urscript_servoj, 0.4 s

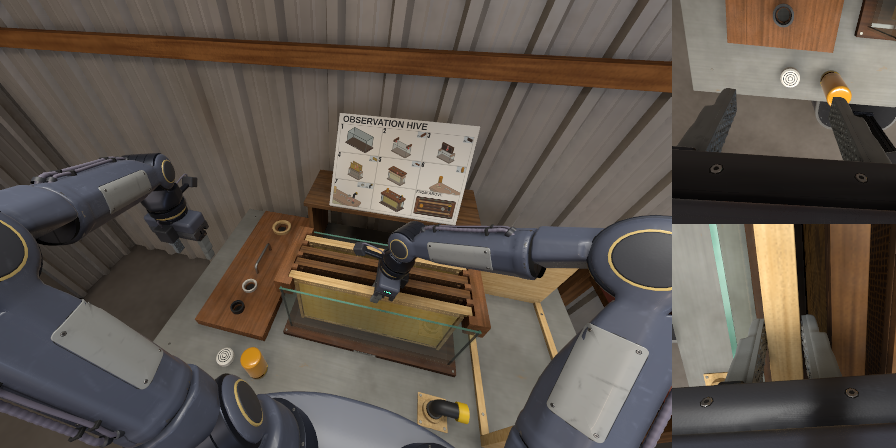R joints -4 42 28 105 -36 47 -36, 422 -1 280, 0 21 -98, 100 -1 0, 27. L joints 46 6 19 96 -21 70 -21, 360 450 402, 0 1 -100, 0 -100 -1, 74. Torso joints 574. Base. Camera 52 20 891, 69 16 -71, 23 -97 0
servoj([-0.0759, 0.7287, 0.4888, 1.8239, -0.6299, 0.8229, -0.6275]) # right
rq_move(192) # right
servoj([0.7942, 0.1068, 0.3235, 1.6715, -0.3718, 1.2221, -0.3751]) # left
rq_move(83) # left
set_torso([0.574])
set_base([0.000, 0.000, 0.0000])

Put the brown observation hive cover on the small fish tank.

servoj([-0.0767, 0.7180, 0.4963, 1.8176, -0.6200, 0.8409, -0.6316]) # right
rq_move(172) # right
servoj([0.7884, 0.1241, 0.3246, 1.6668, -0.3792, 1.2102, -0.3637]) # left
